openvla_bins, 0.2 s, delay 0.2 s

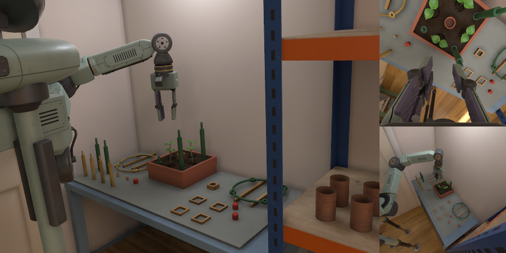R -78 -42 1268, 7 97 25, 98 -2 -20, 32. Base. Camera 543, -7 -96 -25

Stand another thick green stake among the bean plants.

97 137 147 128 124 126 68 128 128 128
